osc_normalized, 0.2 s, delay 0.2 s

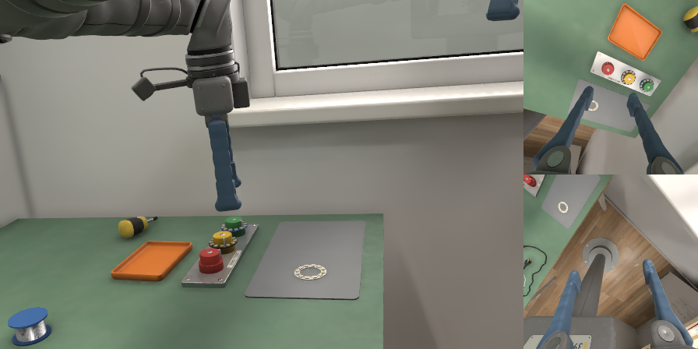R 320 -145 335, 0 0 -100, 17 -99 0, 124. L 573 154 125, 5 -4 -100, 90 -43 6, 70. Camera -103 434 344, 86 -43 -27, -47 -88 -9

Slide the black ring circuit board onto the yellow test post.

[0.000, 0.000, 0.000, 0.000, 0.000, 0.000, -1.00, 0.000, 0.000, 0.000, 0.000, 0.000, 0.000, -0.12]
